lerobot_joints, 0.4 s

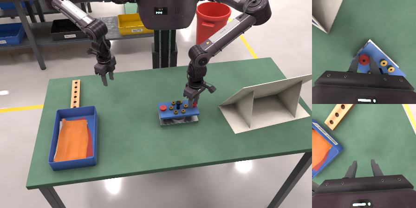R joints 105 80 -120 132 -77 -8 79, 322 -306 1020, 0 1 -100, -87 49 1, 42. L joints 97 26 -124 102 -59 0 28, 434 111 950, 0 1 -100, 68 -73 0, 30. Torso joints 862. Base. Camera 1329 -88 1872, -70 1 -72, 3 100 -1
{"right_j1.pos": 104.9, "right_j2.pos": 80.4, "right_j3.pos": -119.6, "right_j4.pos": 131.5, "right_j5.pos": -76.7, "right_j6.pos": -7.7, "right_j7.pos": 79.0, "right_grip.pos": 38, "left_j1.pos": 96.7, "left_j2.pos": 25.6, "left_j3.pos": -123.8, "left_j4.pos": 102.0, "left_j5.pos": -58.7, "left_j6.pos": -0.5, "left_j7.pos": 27.7, "left_grip.pos": 28, "t1.pos": 862.2, "forward.pos": 0.0, "left.pos": 0.0, "turn_left.pos": 0.0}

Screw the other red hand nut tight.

{"right_j1.pos": 104.8, "right_j2.pos": 80.4, "right_j3.pos": -119.6, "right_j4.pos": 131.5, "right_j5.pos": -76.7, "right_j6.pos": -7.7, "right_j7.pos": 78.9, "right_grip.pos": 38, "left_j1.pos": 96.6, "left_j2.pos": 25.5, "left_j3.pos": -123.8, "left_j4.pos": 101.8, "left_j5.pos": -58.8, "left_j6.pos": -0.3, "left_j7.pos": 27.6, "left_grip.pos": 41, "t1.pos": 862.2, "forward.pos": 0.0, "left.pos": 0.0, "turn_left.pos": 0.0}
